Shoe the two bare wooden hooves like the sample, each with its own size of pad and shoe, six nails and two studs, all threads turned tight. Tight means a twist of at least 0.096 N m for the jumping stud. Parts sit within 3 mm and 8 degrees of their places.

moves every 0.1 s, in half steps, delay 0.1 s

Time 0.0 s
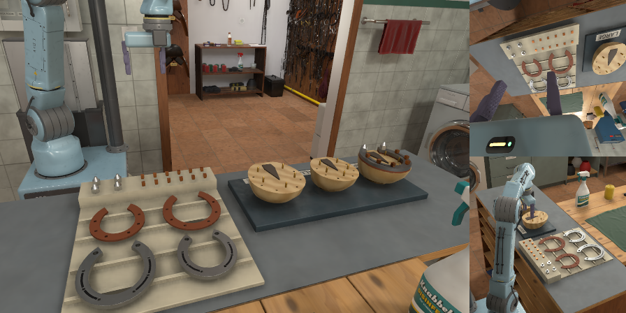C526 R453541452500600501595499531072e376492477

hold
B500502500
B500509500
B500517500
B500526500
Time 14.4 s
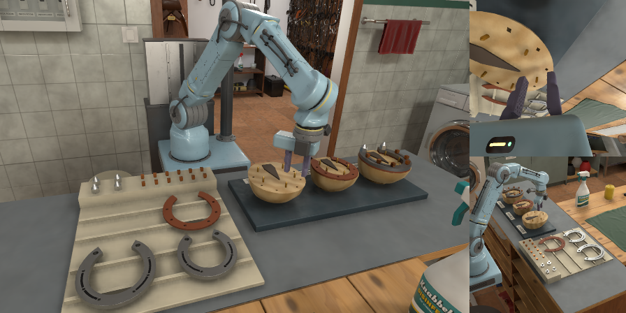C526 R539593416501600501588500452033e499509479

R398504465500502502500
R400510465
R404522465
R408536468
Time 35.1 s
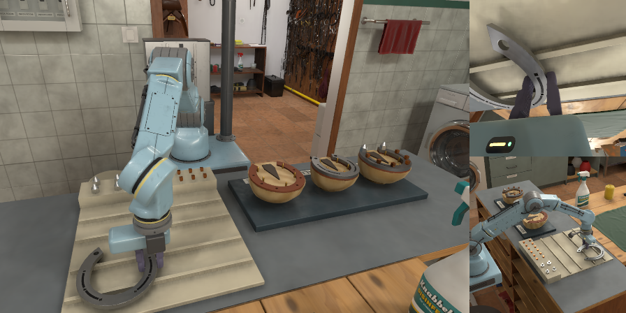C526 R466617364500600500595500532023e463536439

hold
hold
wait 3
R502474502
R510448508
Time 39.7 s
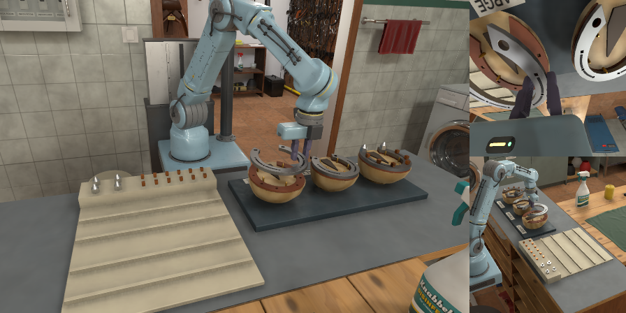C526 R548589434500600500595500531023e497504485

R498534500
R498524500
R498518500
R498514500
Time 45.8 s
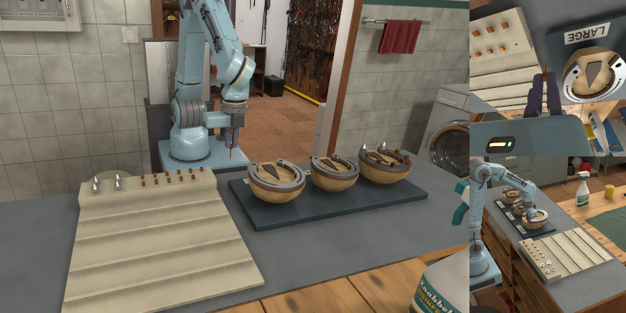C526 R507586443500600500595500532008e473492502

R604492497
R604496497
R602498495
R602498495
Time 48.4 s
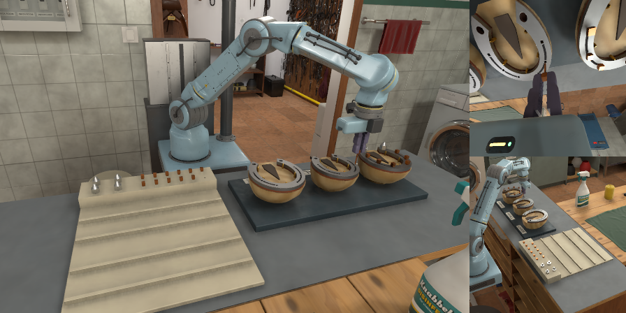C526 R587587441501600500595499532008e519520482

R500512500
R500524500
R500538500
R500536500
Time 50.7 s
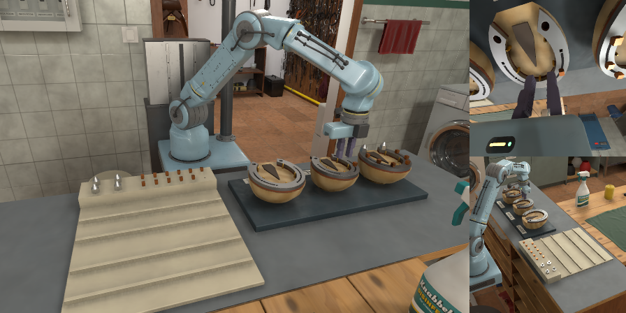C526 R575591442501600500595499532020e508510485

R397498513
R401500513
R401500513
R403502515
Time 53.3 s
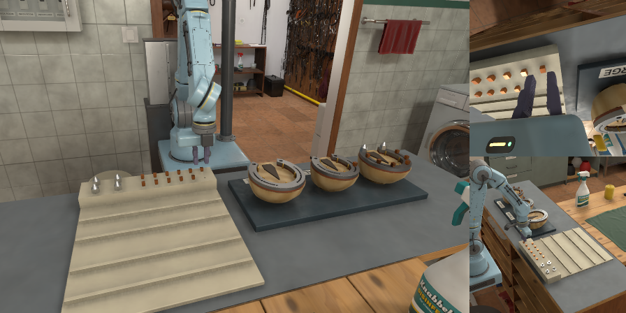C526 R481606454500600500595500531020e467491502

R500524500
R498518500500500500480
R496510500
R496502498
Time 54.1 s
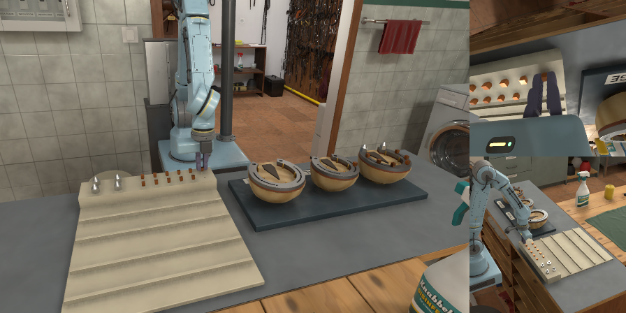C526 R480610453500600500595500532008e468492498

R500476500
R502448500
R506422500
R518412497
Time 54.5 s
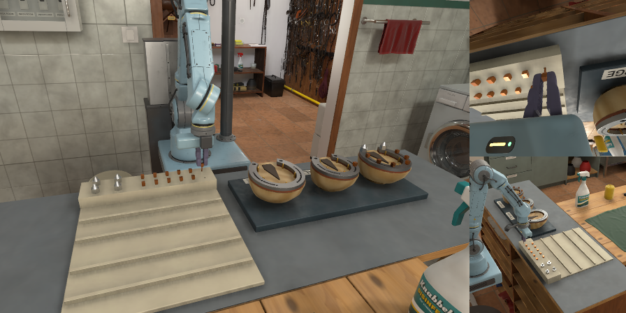C526 R480603454500600500595500531008e465490507

R550430498
R582454496
R600474495
R604484495
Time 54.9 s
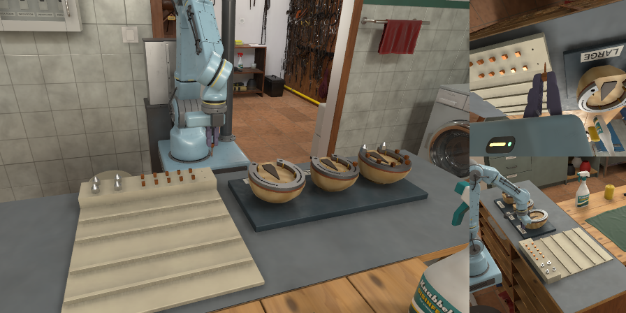C526 R493589453500600500595500532008e466489511

R606486495
R602488495
R604488495
R604488495
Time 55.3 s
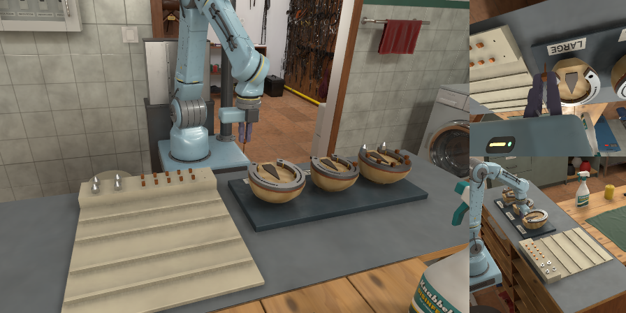C526 R516586452500600500595500532008e474491504

R604486495
R602488495
R604490495
R604492495
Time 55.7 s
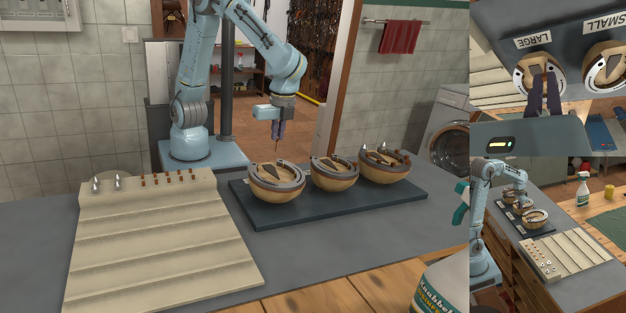C526 R539583451500600500595500532008e485496497

R604494495
R604496495
R604498495
R604500495498498498500
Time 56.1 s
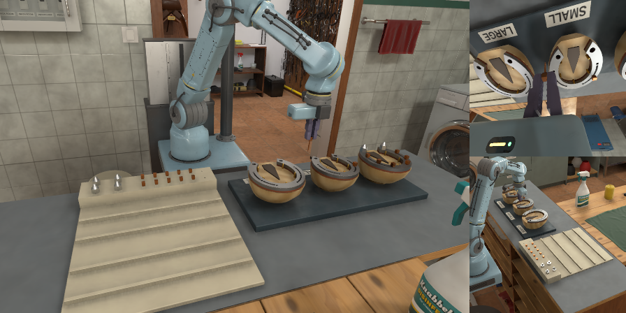C526 R562581451500600500595500532008e500503490

R602502495
R590504496
R560514497
R530522499
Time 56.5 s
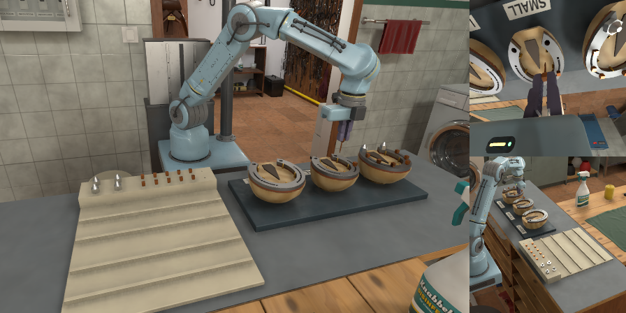C526 R583582450500600500594500533008e513513486

R510516498
R504508500
R502504500
hold
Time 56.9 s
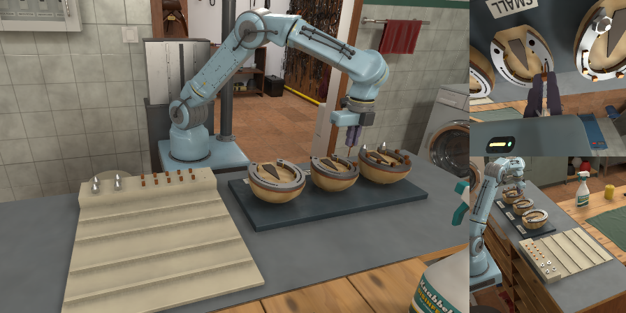C526 R585585450500600500595500533008e515514485

hold
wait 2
R500504504
R500506506
R500506502
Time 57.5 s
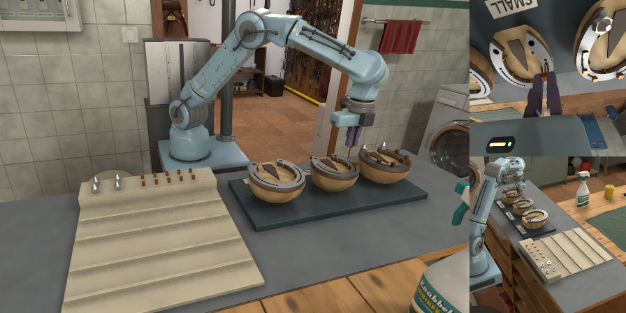C526 R585586450500600500595500533008e515514486

R500508498
R500512498
R500514500
R498524500
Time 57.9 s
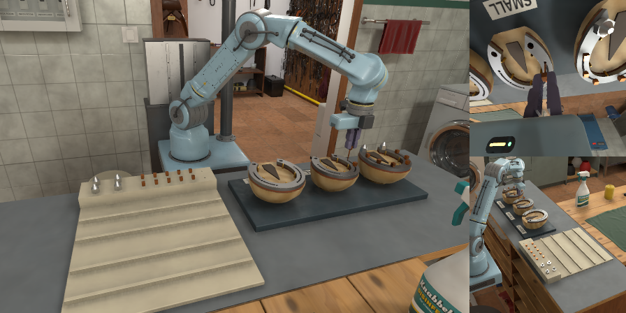C526 R585588450500600500595500533008e515515485

R498536500
R500534500
R500524500
R500512500
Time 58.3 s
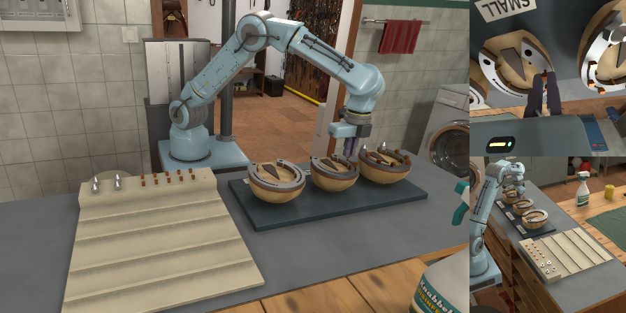C526 R585595450500600500595500533008e516516484

hold
hold
R500500500500500500510
R500500500500500500508
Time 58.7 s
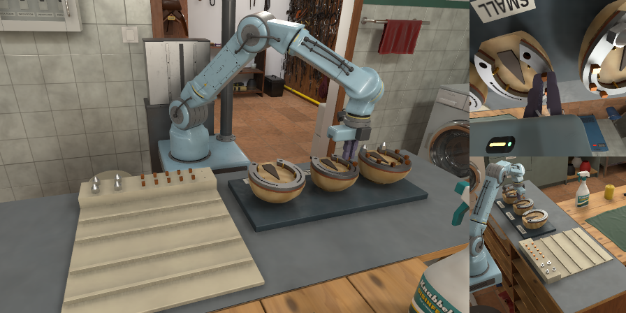C526 R585595450500600500595500533008e516517484

hold
hold
hold
R502498500
R504492502
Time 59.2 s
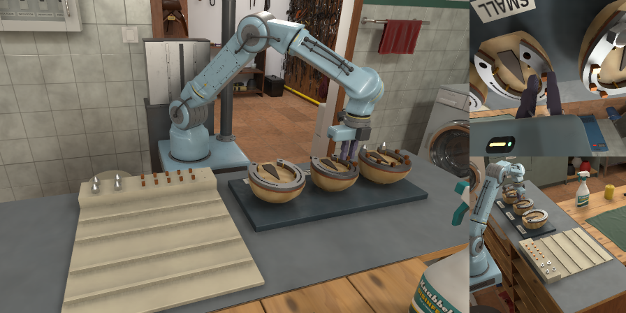C526 R585595450500600500595500533016e517517484

R504480502
R496472500500500500504
R472478497
R446492495
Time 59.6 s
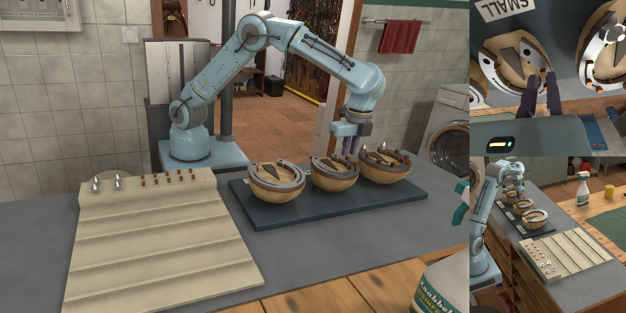C526 R584591450500600500595500533019e514514485

R420496494
R404498495
R398498493
R398500493
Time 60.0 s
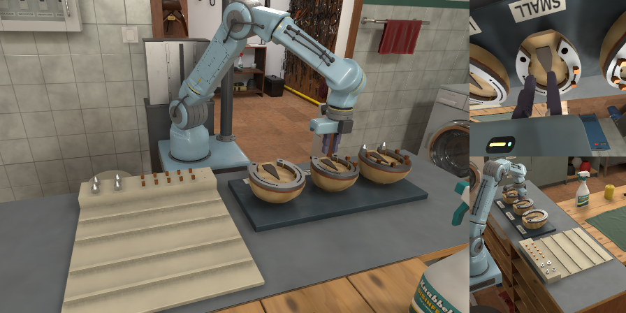C526 R566591449501600500595500532020e501505488

R396500493
R398502493
R398504493
R396506493
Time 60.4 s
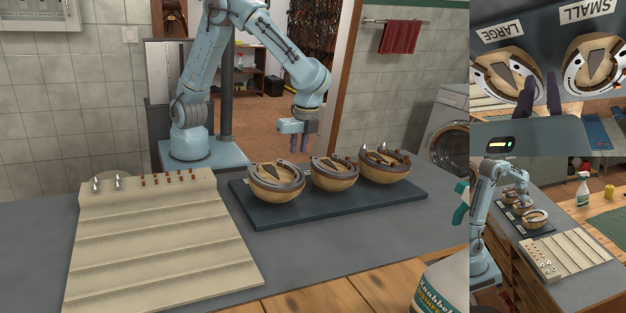C526 R544591447501600499595500533020e487498492

R398506493
R400506493
R398508493502502502500
R400510493
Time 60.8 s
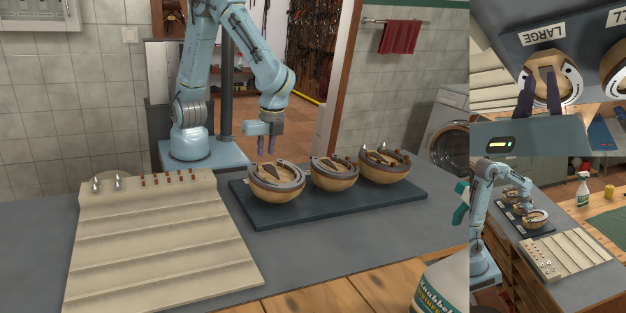C526 R521592445501600499595500532020e477494496

R400516493
R400522495
R400526493
R404528493
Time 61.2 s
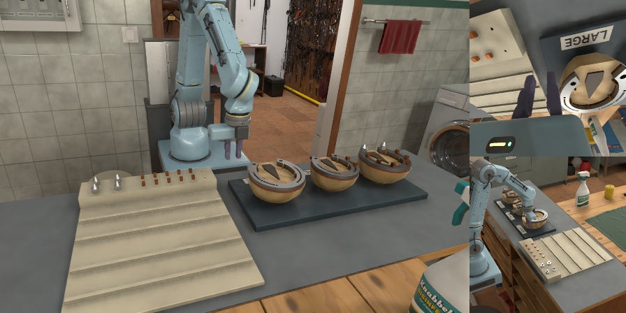C526 R499597443500600500595500532020e470492498

R404528495
R412528494
R440524495
R468520498
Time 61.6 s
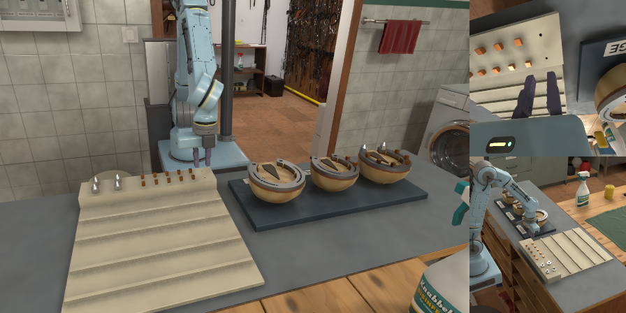C526 R479603442500600500595500531020e465493496

R486514501
R494506500
R498502498
hold
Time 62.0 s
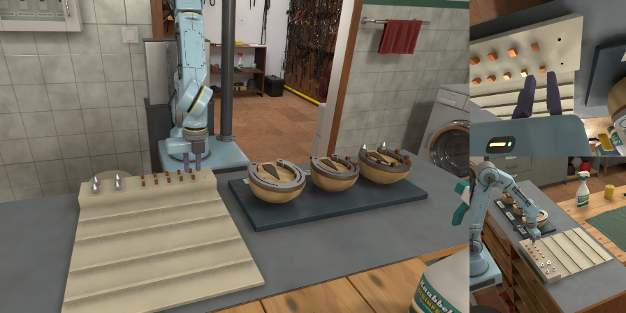C526 R476605442500600500595500531020e465493494

R500500500
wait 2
R500512500
R500524500
R500524500
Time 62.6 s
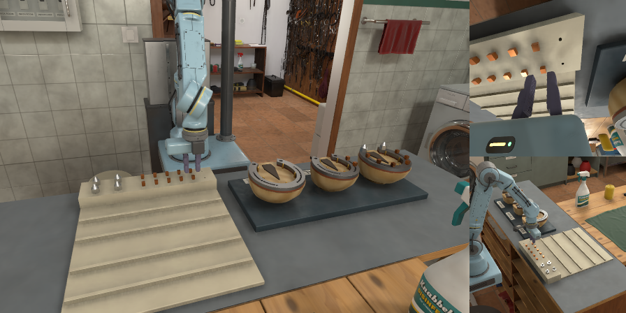C526 R476607442500600500595500532020e465494492

R500518500500500500480
R496510500
R494504498
hold
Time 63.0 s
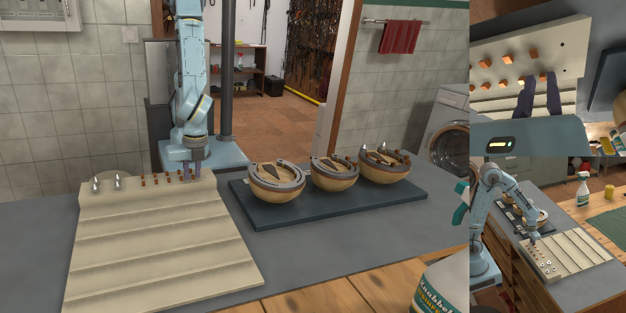C526 R475610441500600500595500532020e466495490

hold
hold
hold
hold
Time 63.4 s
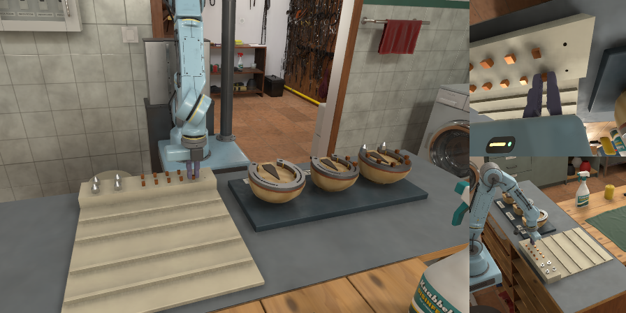C526 R475610441500600500595500531008e466495490

hold
R500474500
R502444500
R508420500
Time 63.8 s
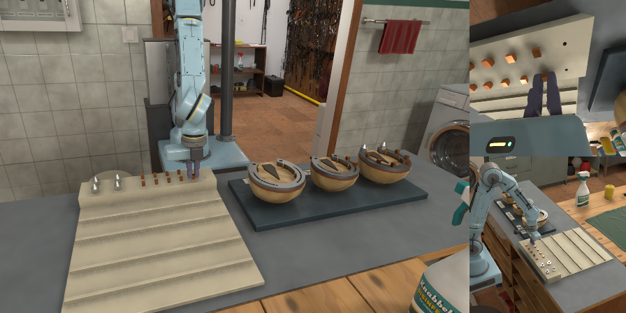C526 R475606441500600500595500531008e465493495

R522410497
R554426495
R584454492
R604472489
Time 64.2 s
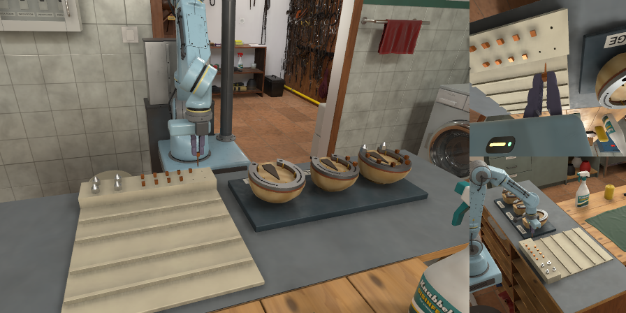C526 R484590441500600500595500532008e466491503

R604480491
R608484491
R606486491
R608488489
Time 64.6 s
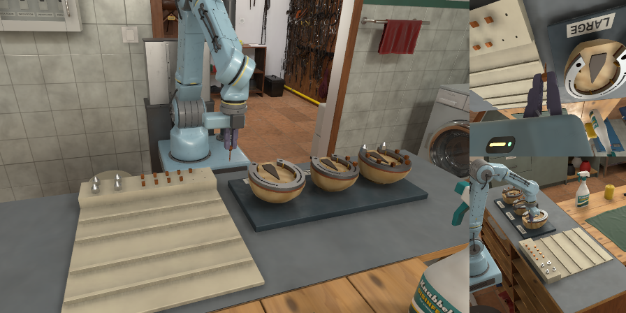C526 R507585439500600500595500532008e473493498

R606492491
R608492491
R606494491e544524462
R606494491e548528460
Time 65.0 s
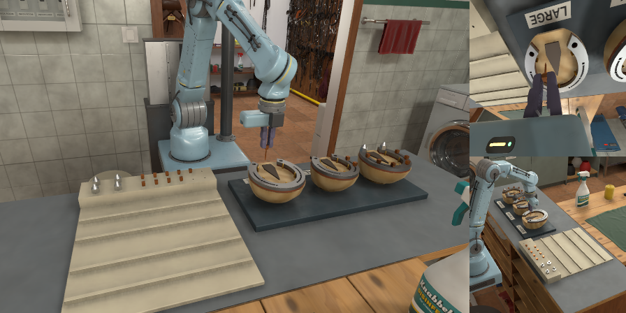C526 R530583437500600500595500532008e483497490

R608494489
R608496491
R608498491498498498500
R608500491
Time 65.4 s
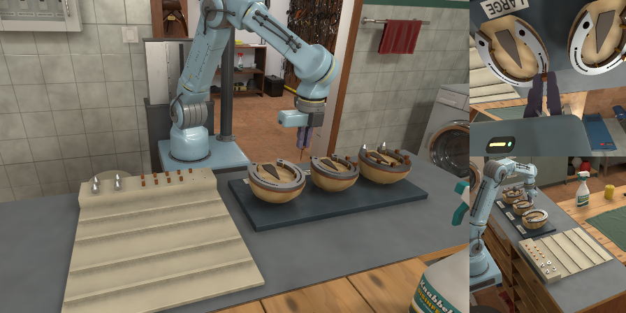C526 R554582435500600500595500532008e496505483

R608500491
R604502491500500500500
R596504491
R566514495
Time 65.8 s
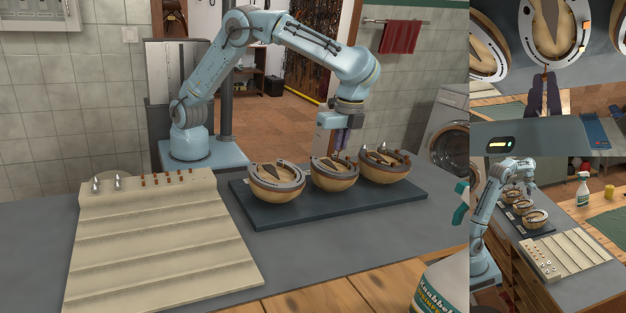C526 R577582434500600500594500533008e513518477

R530522497
R510516498
R506508498
R502504500
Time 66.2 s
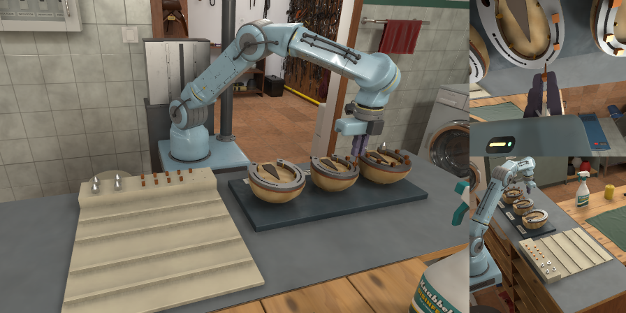C526 R584585433500600500594500533008e516522476

hold
hold
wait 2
R500502502
R500506504
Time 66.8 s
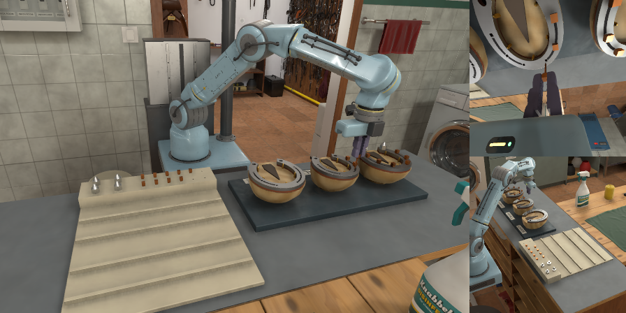C526 R584585433500600500594500533008e516522476

R500508502
R500508498
R500510498
R500514500
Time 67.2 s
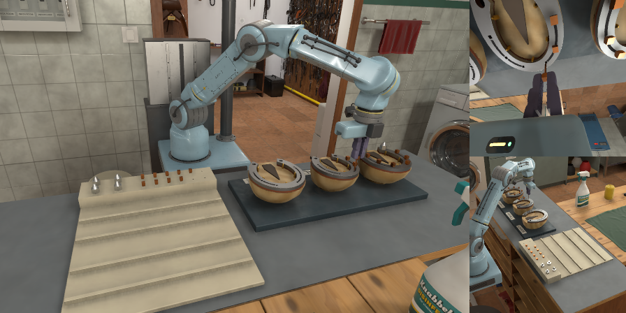C526 R584587433500600500595500533008e516522476

R500526502
R500536500
R500532500
R500522500
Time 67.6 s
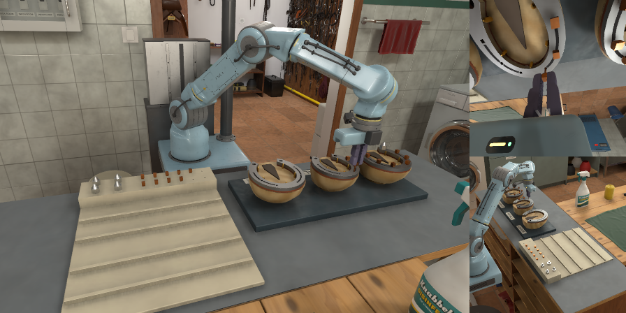C526 R584593433500600500595500533008e517523475

R500512500
hold
hold
R500502500500500500510
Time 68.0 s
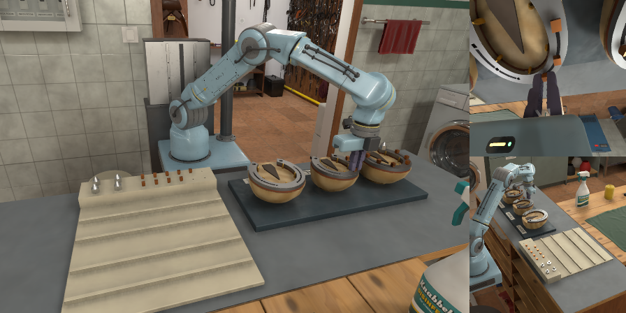C526 R584595433500600500595500533008e517524475

R500502500500500500508
hold
hold
hold
R502496500
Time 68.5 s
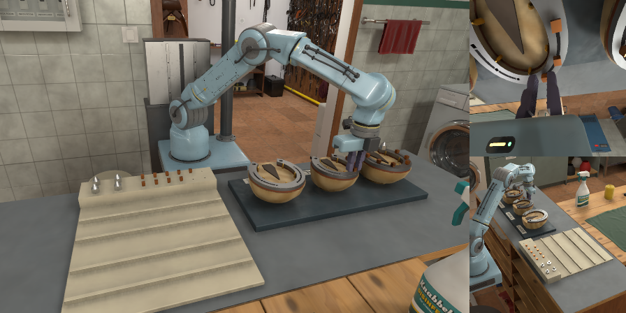C526 R584596433500600500595500533016e517524474

R504492502
R502480502
R496472500500500500504
R472478503
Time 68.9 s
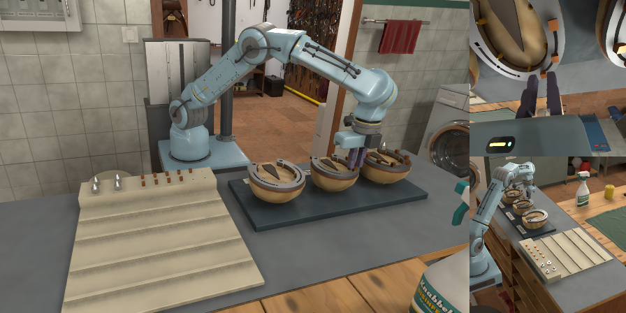C526 R584592434500600500595500533016e517523475

R444490509
R419496514
R403498517
R397498517
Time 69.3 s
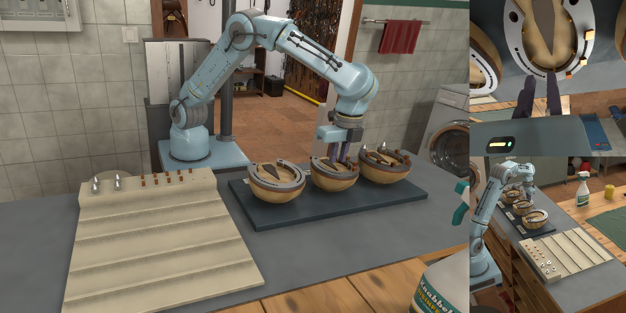C526 R568591436500600500595500532020e505512479

R395500517
R399500517
R397502519
R399504517
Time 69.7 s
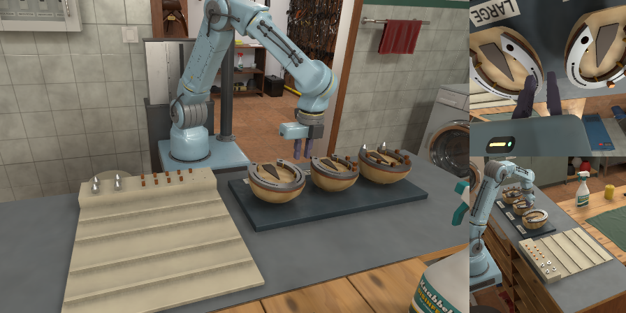C526 R545591440500600500595500532020e490501486

R397506517
R395506517
R395508517
R399510517
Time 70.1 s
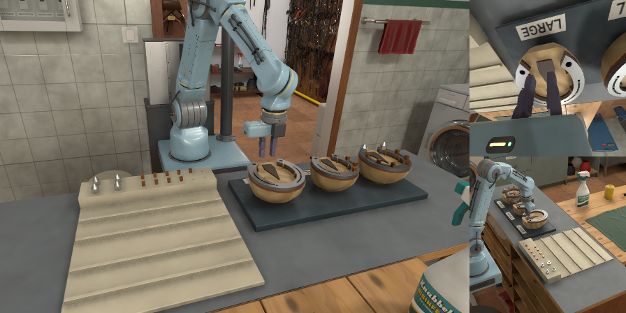C526 R522593443500600499595500532020e478495494

R397512517
R399516517
R399522517502502500500
R401526517
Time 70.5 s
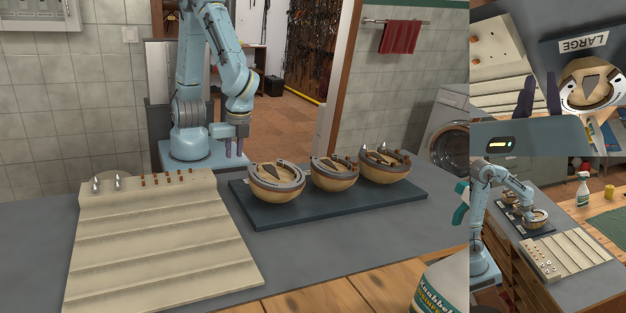C526 R499596447501600500595499532020e469492500

R401526517
R401526517
R409524516
R436522511
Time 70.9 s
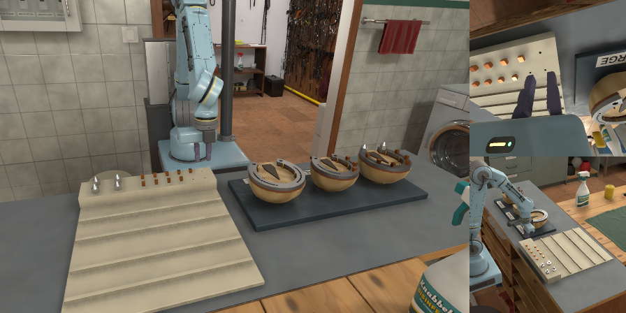C526 R478602450501600500595499531020e464491503

R466518506
R486514501
R494508500
hold
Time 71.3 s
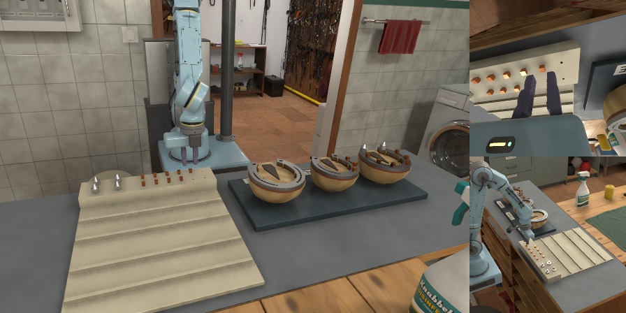C526 R473605451501600500595500532020e463491501

hold
R500500500
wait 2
R500512500
R500524500
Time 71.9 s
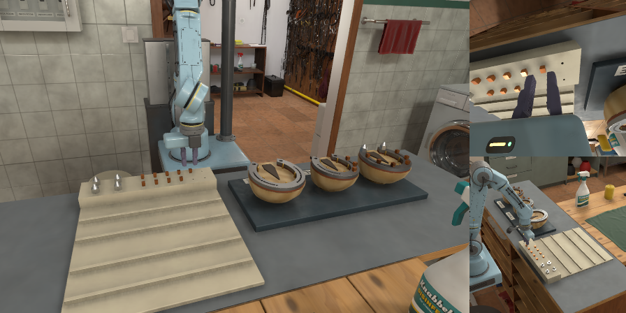C526 R473606451500600500595500531020e463491500

R500524500
R498518500500500500480
R496510498
R494502498
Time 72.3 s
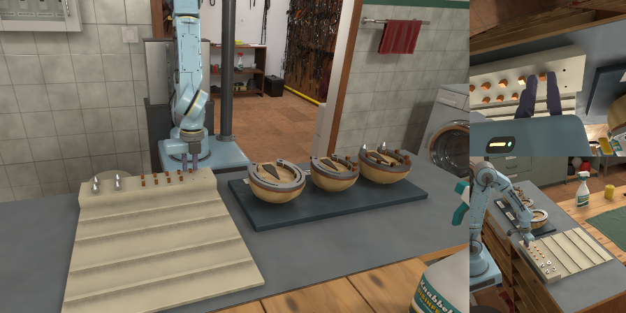C526 R472610451500600500595500531010e463493496

R498500500
hold
hold
hold
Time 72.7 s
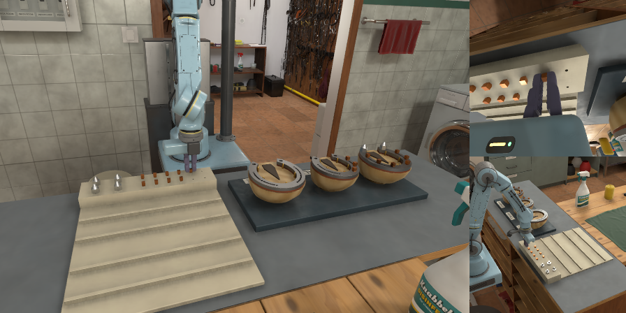C526 R472610451500600500595500531008e463493496

R500476500
R500448500
R506422500
R516412495
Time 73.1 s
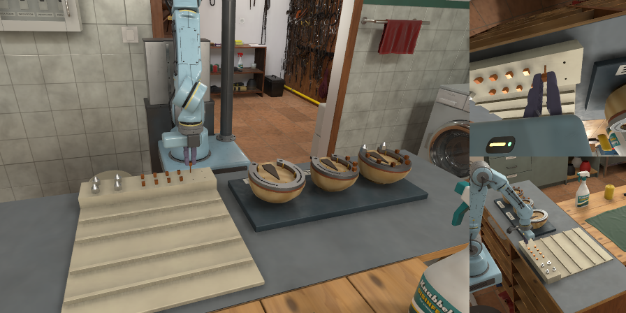C526 R472600451500600500595500531008e462490506

R545430488
R577454482
R595472477
R601480477
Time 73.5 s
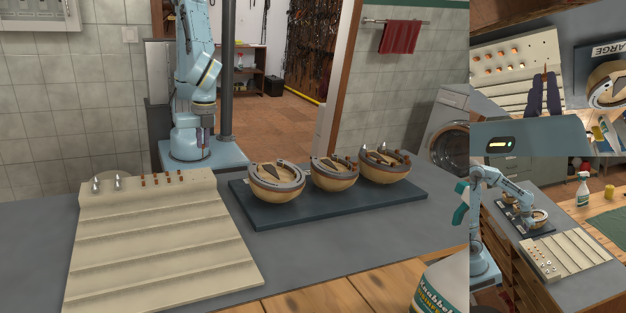C526 R487588448500600500595500532008e464490509

R601486477
R601486477
R599486477
R601488477
